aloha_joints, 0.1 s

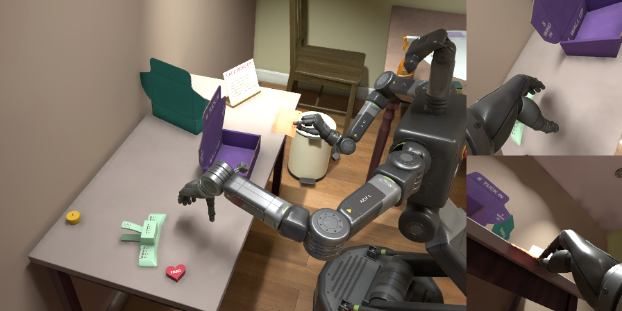R joints 71 44 -119 101 -75 -88 137, 538 -152 801, 95 25 -17, 16 5 99, 0, tips 15 40 125, 16 53 126, 6 45 63, -10 43 56, -22 42 51. L joints 94 78 -79 80 97 -62 -18, 534 508 886, -3 3 -100, -95 31 4, 85, tips 15 3 125, 21 -97 126, 4 -97 126, -12 -97 121, -28 -98 106. Torso joints 188. Base. Camera -34 1243 1861, 41 -65 -64, -84 -54 2
[1.644, 1.360, -1.382, 1.405, 1.692, -1.085, -0.312, 0.88, 0.015, 0.003, 0.125, 0.021, -0.097, 0.126, 0.004, -0.097, 0.126, -0.012, -0.097, 0.121, -0.028, -0.098, 0.106, 1.241, 0.761, -2.082, 1.759, -1.317, -1.541, 2.390, 0.00, 0.015, 0.040, 0.125, 0.016, 0.053, 0.126, 0.006, 0.045, 0.063, -0.010, 0.043, 0.056, -0.022, 0.042, 0.051, 0.188, 0.000, 0.000, 0.000]

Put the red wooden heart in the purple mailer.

[1.630, 1.403, -1.387, 1.417, 1.599, -1.038, -0.143, 0.88, 0.015, 0.003, 0.125, 0.021, -0.097, 0.126, 0.004, -0.097, 0.126, -0.012, -0.097, 0.122, -0.028, -0.098, 0.106, 1.241, 0.761, -2.082, 1.759, -1.317, -1.541, 2.390, 0.00, 0.016, 0.052, 0.122, 0.018, 0.041, 0.122, 0.006, 0.045, 0.063, -0.010, 0.044, 0.055, -0.021, 0.042, 0.051, 0.188, 0.000, 0.000, 0.000]
